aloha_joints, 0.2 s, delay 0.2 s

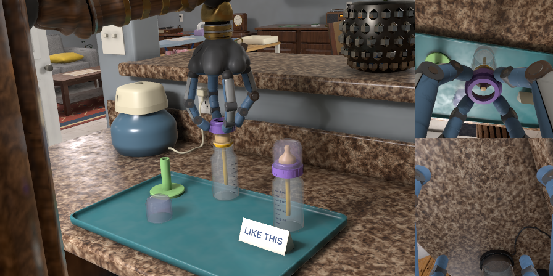R joints 82 50 -74 84 48 -98 85, 579 -670 264, 0 0 -100, -5 -100 0, 195, tips 0 -110 179, 109 0 179, 0 109 179, -109 0 179. L joints 1 38 -45 68 26 -96 163, 713 -37 185, 0 0 -100, 55 -84 0, 51, tips 0 34 179, 36 0 179, 0 -36 179, -35 0 178. Torso joints 732. Camera -291 -366 468, 90 33 -29, 33 -94 -6
[0.019, 0.664, -0.780, 1.188, 0.450, -1.682, 2.847, 0.26, 0.000, 0.034, 0.179, 0.036, 0.000, 0.179, 0.000, -0.036, 0.179, -0.035, 0.000, 0.178, 1.432, 0.875, -1.285, 1.462, 0.841, -1.712, 1.487, 1.00, 0.000, -0.110, 0.179, 0.109, 0.000, 0.179, 0.000, 0.109, 0.179, -0.109, 0.000, 0.179, 0.732]

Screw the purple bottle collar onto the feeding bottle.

[0.013, 0.657, -0.797, 1.113, 0.455, -1.595, 2.863, 0.19, 0.000, 0.020, 0.172, 0.015, 0.001, 0.170, 0.000, -0.015, 0.170, -0.017, -0.001, 0.169, 1.433, 0.875, -1.285, 1.463, 0.841, -1.713, 1.487, 1.00, 0.000, -0.110, 0.179, 0.109, 0.000, 0.179, 0.000, 0.109, 0.179, -0.109, 0.000, 0.179, 0.732]
